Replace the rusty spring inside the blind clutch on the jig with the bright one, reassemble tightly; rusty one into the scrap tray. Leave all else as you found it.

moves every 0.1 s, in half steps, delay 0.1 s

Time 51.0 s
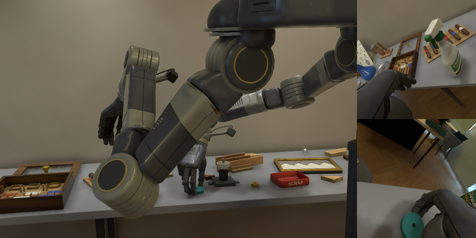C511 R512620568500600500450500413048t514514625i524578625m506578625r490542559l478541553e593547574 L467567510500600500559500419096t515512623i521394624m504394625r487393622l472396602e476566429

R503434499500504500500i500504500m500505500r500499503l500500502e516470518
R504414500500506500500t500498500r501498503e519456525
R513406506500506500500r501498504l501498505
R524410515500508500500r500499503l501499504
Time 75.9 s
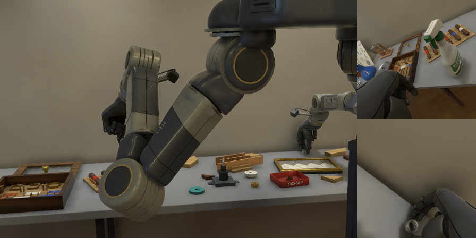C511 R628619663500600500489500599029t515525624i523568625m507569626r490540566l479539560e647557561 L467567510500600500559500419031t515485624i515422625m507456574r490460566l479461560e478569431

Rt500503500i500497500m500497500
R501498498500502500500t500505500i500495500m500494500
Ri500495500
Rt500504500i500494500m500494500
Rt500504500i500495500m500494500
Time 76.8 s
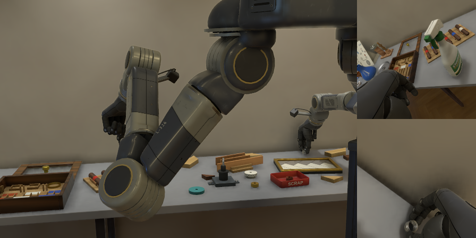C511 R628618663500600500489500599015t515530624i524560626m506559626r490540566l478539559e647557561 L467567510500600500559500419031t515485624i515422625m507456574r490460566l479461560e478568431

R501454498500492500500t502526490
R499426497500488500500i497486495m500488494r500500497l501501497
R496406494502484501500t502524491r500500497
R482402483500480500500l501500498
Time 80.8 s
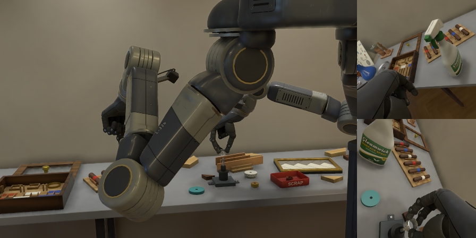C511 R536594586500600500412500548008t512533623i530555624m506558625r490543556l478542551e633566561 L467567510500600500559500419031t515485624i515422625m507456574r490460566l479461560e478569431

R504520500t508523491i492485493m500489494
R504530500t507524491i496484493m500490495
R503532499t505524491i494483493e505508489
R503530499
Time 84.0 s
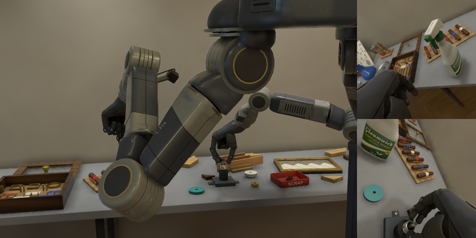C511 R536603585498600502412497548016t515531624i524563625m506561626r490540566l479539559e635570556 L467567510500600500559500419031t515485624i515422625m507456574r490460566l479461560e478568431

Rt500504500i500495500m500494500
Rt500504500i500495500m500494500
Rt500505500i500495500m500494499
Rt500505500i500495500m500495499
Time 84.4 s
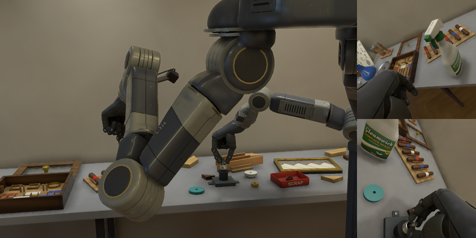C511 R536603585498600502412497548006t515535624i524557625m506555626r490540566l479539559e635570556 L467567510500600500559500419031t515485624i515422625m507456574r490460566l479461560e478568431

Rt500505500i500495500
Rt500505500i500495500
R503502499t500503499i500499499
R503510499t500504498i499499499m500499499r500500498l500500498
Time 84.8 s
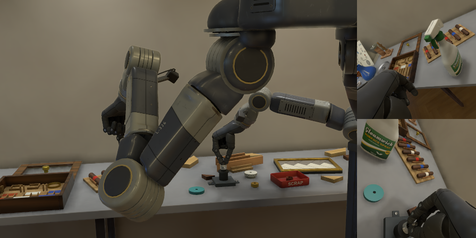C511 R536603585498600502412497548000t515539625i524552626m506551625r490540566l479539559e635570556 L467567510500600500559500419031t515485624i515422625m507456574r490460566l479461560e478568431

R501516498t500505498i499498499m500497499r500500497
R500520500t501506499i499497500l500500497
R502524501498500499500t501506499m500497500r500500497
R502526501t501507498i500498499r500500497l500501498
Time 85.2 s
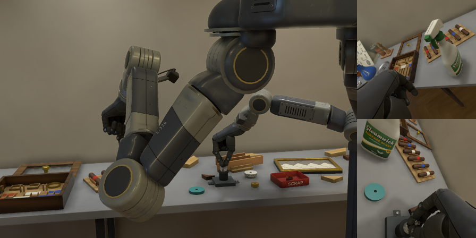C511 R536605585497600502412496548000t514539625i523550625m506548624r490540563l479539556e635571554 L467567510500600501559501419031t515485624i515422625m507456574r490460566l479461560e478568431

R503530499l500501498e502504496
Rr500501498
Rr500501498l500501499
hold
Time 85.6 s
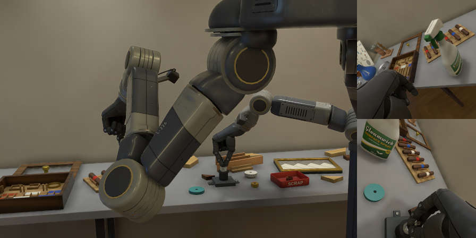C511 R536605585496600502412496548000t514538625i523550624m506547624r490541561l478540554e635571555 L467567510500600501559501419031t515485624i515422625m507456574r490460566l479461560e478569431

hold
Rt501504499
Rt500501500i500501500r500500501
Rt500498500i500502500m500502500
Rt500497500i500503500m500504500
Rt500496500i500505501m500505501
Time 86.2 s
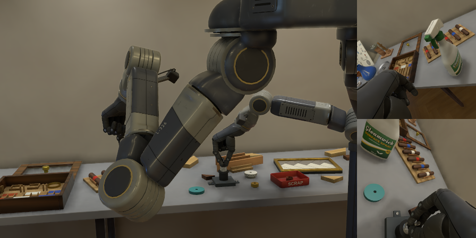C511 R536605585496600502412496548000t514538624i523550624m506547623r490541560l478541554e635571555 L467567510500600501559501419031t515485624i515422625m507456574r490460566l479461560e478569431

Rt501493500i501509501m500511501r500500501l500499501
Rt501492501i501511502m501514503r500499503l500500502
R504524500t502491501i501513503m501515503r500498503l500500502
R504512500t502490502i501514504m501514504r500499503l500500502
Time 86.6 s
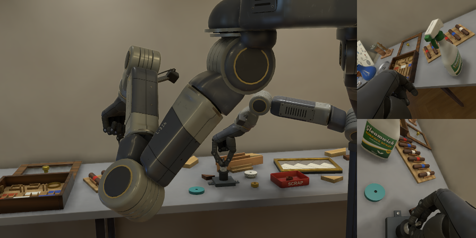C511 R536605585497600502412496548000t513537623i523552622m506553622r490541561l478540555e635571555 L467567510500600501559501419031t515485624i515422625m507456574r490460566l479461560e478569431

R504500502t503489502i501515504m501513504r500500502
R501484503499500497500t501499501i501514504m501511505r500501502l501499503
R498466499497500496500t500504500i501508502m500502502l501499503
R499454497i500496500m500494500r500500501l500500501
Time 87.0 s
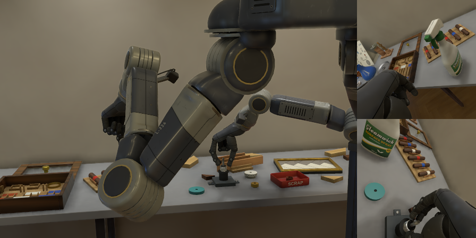C511 R536604586499600501412498548024t516528625i524566626m507568626r490540565l478540557e635570556 L467568510500600500559500419031t515485624i515422625m507456574r490460566l479461560e478569431

R501458498501500498500t499504500i500493499l500499501 L502498496500500500500
R501476498t499502500m500494499
Ri500497499
R500498500
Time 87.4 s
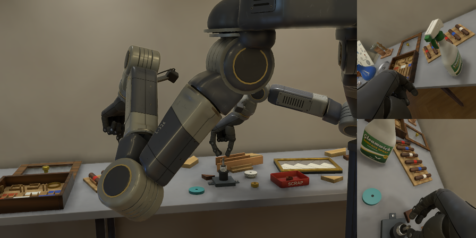C511 R536596585500600500412500548013t515533625i524561626m507561626r490540566l478539560e633567560 L467567510500600500559500419031t515485624i515422625m507456574r490460566l479461560e477568431

L503500499
R503496499t500496500i500503500m500504500
R504484500500496500500t500488500i500512500m500512500
R508470502500490500500t500481500i500518500m500519500e507478519
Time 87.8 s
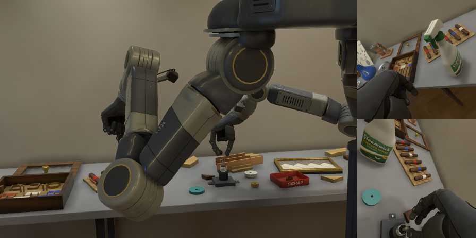C511 R536596586500600500412500547016t515531625i524562625m507562626r490540566l479539560e633566561 L467567510500600500559500419031t515485624i515422625m507456574r490460566l479461560e478568431

R523468508500488500500i500515500
R540476519500486500500
R558488527498482499500
R573500534498480499500t500499500
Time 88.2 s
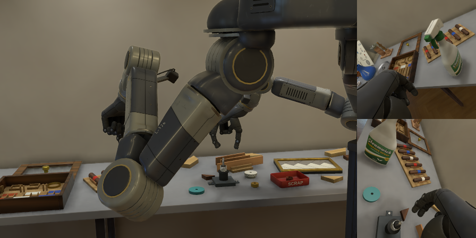C511 R542590588500600500408500538050t515514625i524579625m507580626r490540566l479539560e640562561 L467567510500600500559500419031t515485624i515422625m507456574r490460566l479461560e478568431

R578516536500476500500
R574534535500472500500
R556558526500472500500e527504475
R534572516500474500500
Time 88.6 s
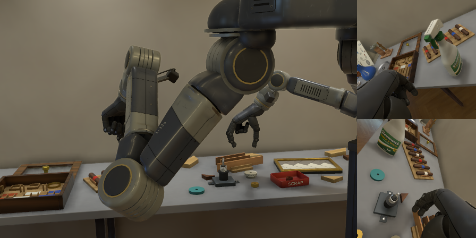C511 R558595596500600500402500520051t515514625i524579625m507580626r490540566l479539560e649563555 L467567510500600500559500419031t515485624i515422625m507456574r490460566l479461560e478568431

R516566508500478500500
R506550501500486500500
R501526498
R502506496500498500500
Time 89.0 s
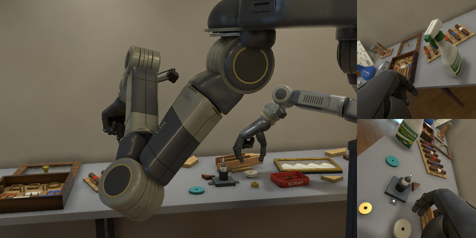C511 R561608598500600499400500507051t515514625i524579625m507580626r490540566l479539560e648566553 L467567510500600500559500419031t515485624i515422625m507456574r490460566l479461560e478568431

hold
R501498498
hold
hold
R500514500
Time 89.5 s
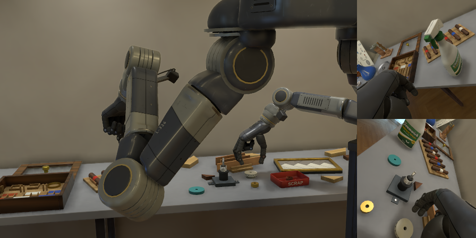C511 R561608598500600499400500506051t515514625i524579625m507580626r490540566l479539560e648566553 L467567510500600500559500419031t515485624i515422625m507456574r490460566l479461560e478568431

R498530499503500499500
R498536499
R500536500
R501530498
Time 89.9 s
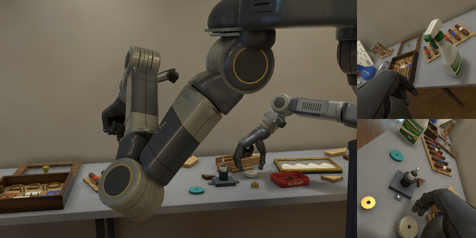C511 R561615598500600500400500506051t515514625i524579625m507580626r490540566l479539560e647568551 L467567510500600500559500419031t515485624i515422625m507456574r490460566l479461560e478568431

R501520498
R501510498
hold
hold
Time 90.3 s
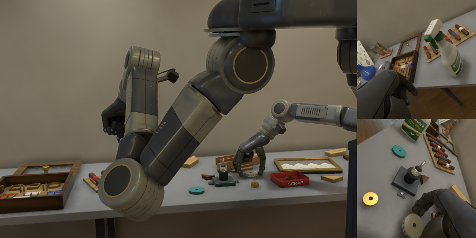C511 R561619598500600500400500506051t515514625i524579625m507580626r490540566l479539560e646569550 L467567510500600500559500419031t515485624i515422625m507456574r490460566l479461560e478568431

hold
Rt500506500i500495500m500494500
hold
Ri500495500m500494500
Rt500505500i500495500m500494500
Rt500505500i500495500m500494500
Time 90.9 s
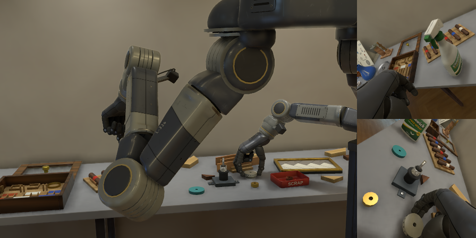C511 R561619598500600500400500506040t515519625i524574625m507574626r490540566l479539560e646569550 L467567510500600500559500419031t515485624i515422625m507456574r490460566l479461560e478568431

Rt500500499i500495500m500499499
Rt500505499i500499500m499497499
R501496498t501511498i499498499m499495498r500500498l500501498
R501482498500496500500t502516497i499496499m499493498r500500497l501500497e505488513
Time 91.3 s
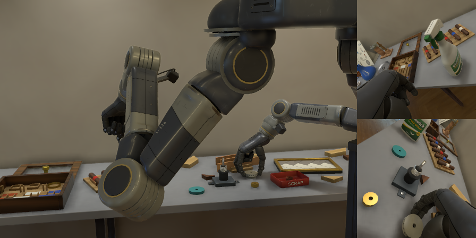C511 R561619598500600500400500506038t515518624i524572626m506572626r490540566l479539560e646569550 L467567510500600500559500419031t515485624i515422625m507456574r490460566l479461560e478568431

R500464500500492500500i499494499m500493498l501501497e506480520
R501440498500488500500m500492498r500500497l501501497e505472527
R499418497499484502500t500513498i499493499r500500497e504464535
R490410493500480500500l500500498e498460543
